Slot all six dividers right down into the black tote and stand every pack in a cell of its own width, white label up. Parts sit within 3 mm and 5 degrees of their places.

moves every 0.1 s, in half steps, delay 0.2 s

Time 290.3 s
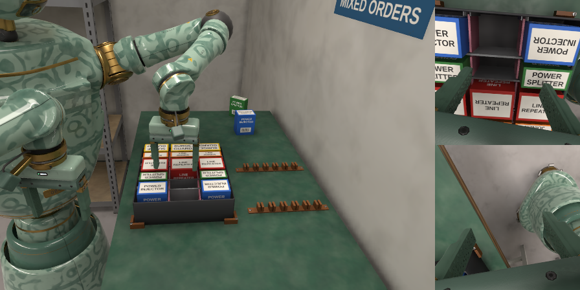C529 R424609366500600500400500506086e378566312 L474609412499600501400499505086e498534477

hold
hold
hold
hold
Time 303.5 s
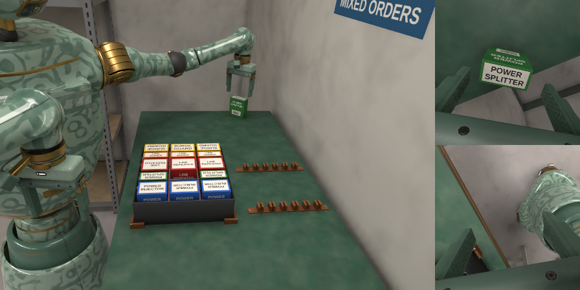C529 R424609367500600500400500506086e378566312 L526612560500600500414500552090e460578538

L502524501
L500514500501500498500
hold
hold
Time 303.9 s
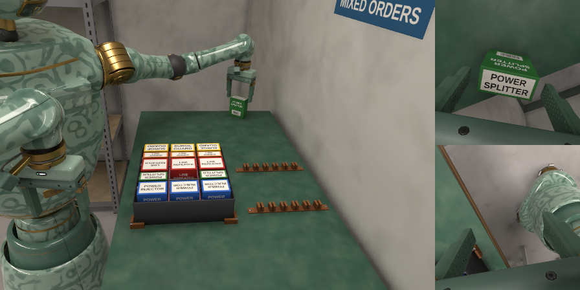C529 R424609367500600500400500506086e378566312 L527618560501600500415501552090e459580537

hold
L499498502500500500475
hold
hold
L498500499
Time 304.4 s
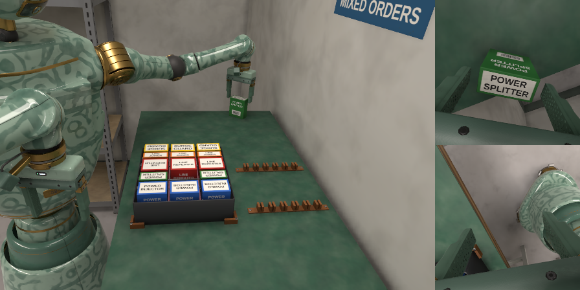C529 R424609367500600500400500506086e378566312 L526618560501600500414501552070e459581537

L498488499
L498470499500500500495
L498440491500498500500
L493408479500496500500
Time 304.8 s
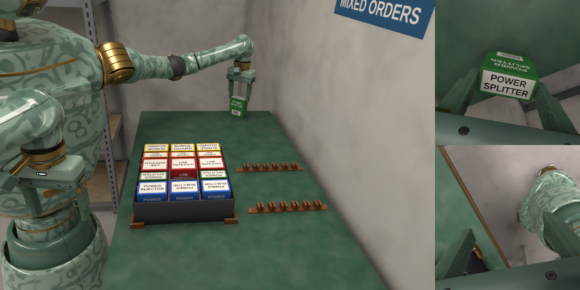C529 R424609367500600500400500506086e378566312 L526616560501600500414501552069e459579538

L485396456500494500500
L476408427500490500500
L469434402499488502500
L463462384499486502500
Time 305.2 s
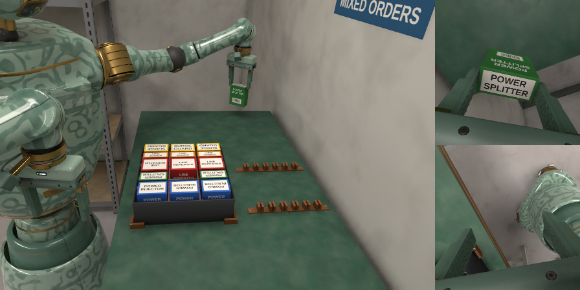C529 R424609367500600500400500506086e378566312 L524598553502600501413501549069e456569541

L461484377498484501500
L460496375496484501500
L460500375498484501500
L460500375498484501500
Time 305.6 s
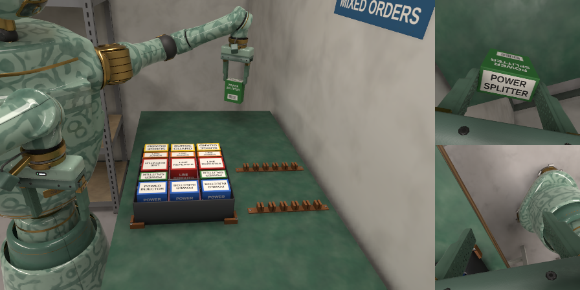C529 R424609367500600500400500506086e378566312 L516591528501600501408501539069e450564544

L460500373498484501500
L460500375498482501500
L460500375498482501500
L460500373498484501500e562498471
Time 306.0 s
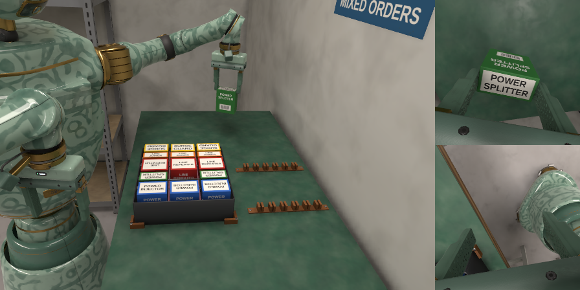C529 R424609367500600500400500506086e378566312 L507591502501600501404500528069e455563542

L462500375498484501500e576502459
L460500373498484501500e585500447
Re502504501 L460500373498484501500e588490435
L460498373498484501500
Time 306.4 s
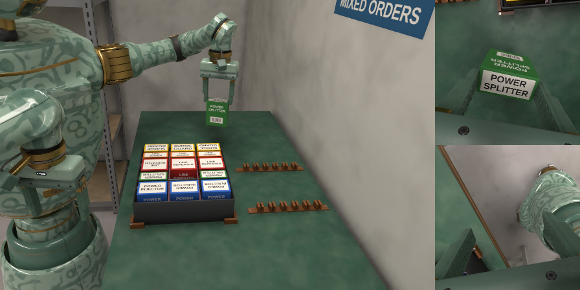C529 R424609367500600500400500506086e378566312 L499592476500600501401500516069e470563534

L461494377498484501500
Re498500499 L457498376498484501500e573436408
L460498375498484499500
L462498375499482498500
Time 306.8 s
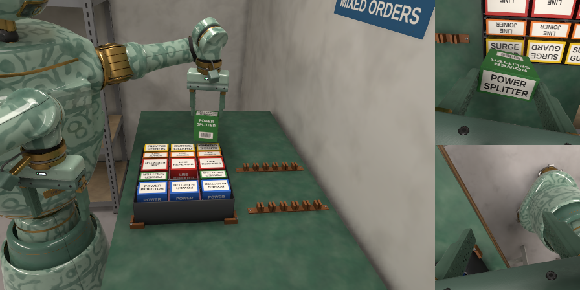C529 R424609367500600500400500506086e378566312 L490592449499600501400499504069e488554516

L463502384498484499500
L470504398498486501500
L478508423496490501500
L484510452496494499500
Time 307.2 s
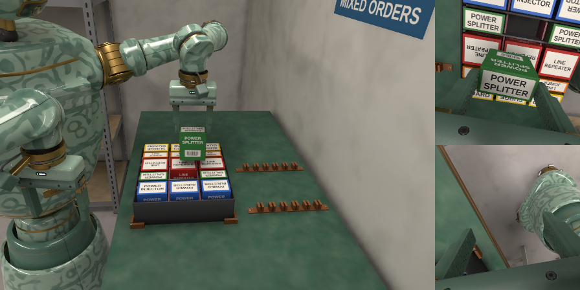C529 R424609367500600500400500506086e378566313 L482592424499600502400499492069e497540492

L490510475
L496508491
hold
L500500500
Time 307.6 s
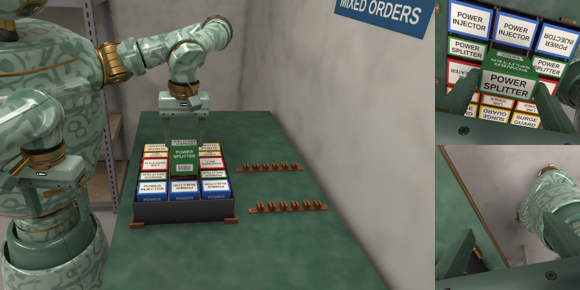C529 R424609367500600500400500506086e378566313 L479595415499600500401499488069e498538485

hold
hold
L499508502
L498516501
L498524501
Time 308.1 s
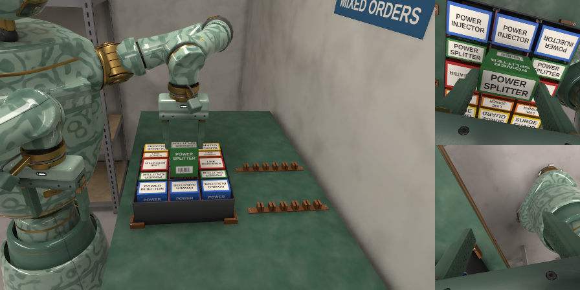C529 R424609367500600500400500506086e378566312 L479595415499600500401499488069e499539485

L499526502e500500500
L499528502e500500500
L498528499e501502496
L498530499e502504499
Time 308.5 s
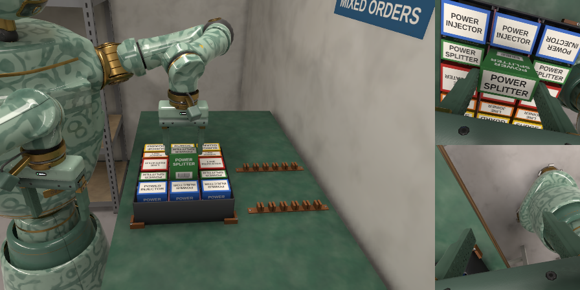C529 R424609367500600500400500506086e378566313 L479601415499600500401499488069e499539485

L500530500e501500496
L499540502e502500494
L498546501e503504490
L498540501e502502492
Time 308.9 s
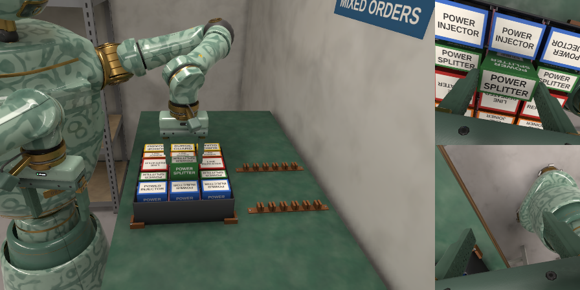C529 R424609367500600500400500506086e378566313 L479608415499600500401499488069e499540484

L500524500e500496494
L500508500e501498498
Le501504498
hold
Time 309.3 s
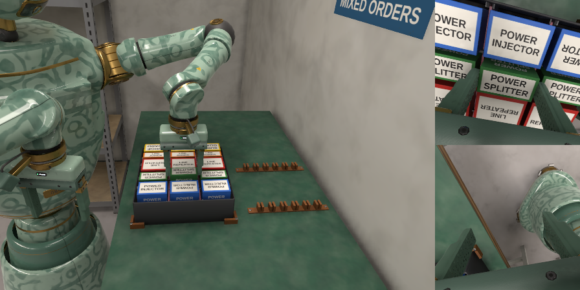C529 R424609367500600500400500506086e378566312 L479615415499600500401499488069e500540482

hold
hold
hold
L499500502500500500517
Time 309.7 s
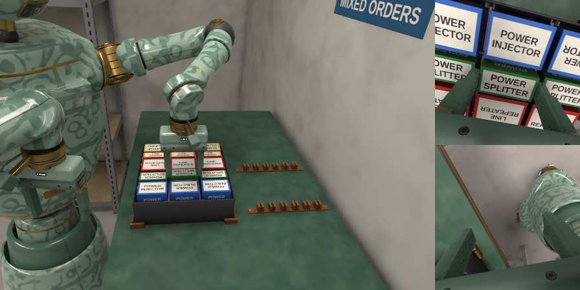C529 R424609367500600500400500506086e378566312 L479615415499600500401499488069e500540482

hold
hold
L498498499
L500488500
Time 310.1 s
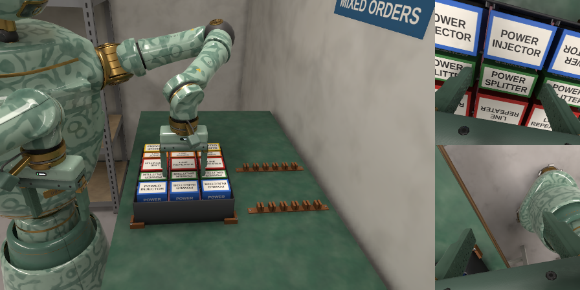C529 R424609367500600500400500506086e378566312 L479616415499600500401499488086e500541482

L504470499
L528452497
L566438493500500500503
L598446490500500500505
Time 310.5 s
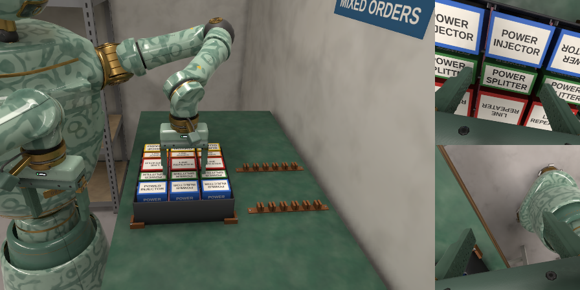C529 R424609367500600500400500506086e378566312 L480611415499600500401499489086e499538484

L618468487e502506499
L624486486500500500503e508516486
L626496487e509514474
L622500488e511514461
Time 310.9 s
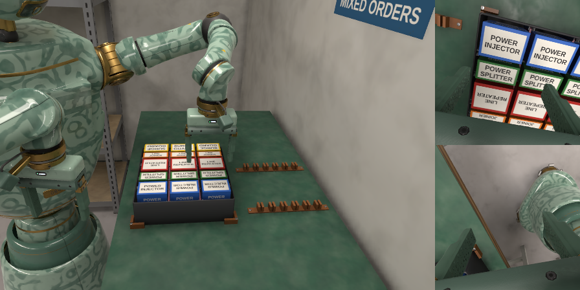C529 R424609367500600500400500506086e378566312 L502602412499600500401499489094e499538484

L605502487e509512459
L579502491e508510465
L551500495e505506474
L527500499501498498503e502506484
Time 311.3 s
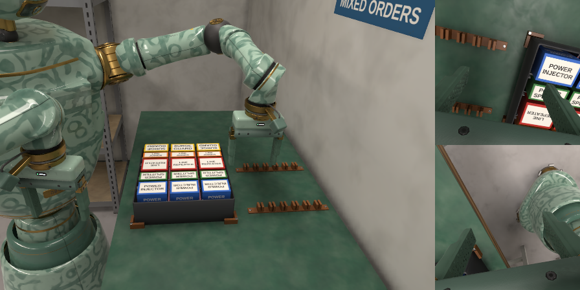C529 R424609367500600500400500506086e378566312 L527602409498600500401498488094e500540476

hold
L502500499501500498500
L498500499
hold
